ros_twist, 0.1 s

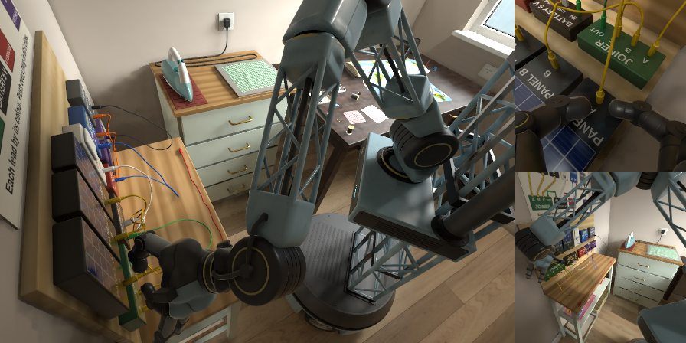R 549 617 1016, 76 17 -63, -61 50 -61, 20, tips 0 -23 158, 30 123 159, 0 20 160, -30 124 157. Base. Camera 335 702 1519, 18 -64 -75, -92 -37 10

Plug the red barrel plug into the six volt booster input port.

twist: {linear: {x: -0.101, y: -0.084, z: 0.071}, angular: {x: 0.00, y: 0.00, z: 0.00}}
gripper: {position: 0.020}
thumb: {thumb_x: 0.000, thumb_y: 0.000, thumb_z: 0.000}
index: {index_x: 0.000, index_y: 0.000, index_z: 0.000}
middle: {middle_x: 0.000, middle_y: 0.000, middle_z: 0.000}
ring: {ring_x: 0.000, ring_y: 0.000, ring_z: 0.000}
cmd_vel: {linear: {x: 0.000, y: 0.000}, angular: {z: 0.00}}
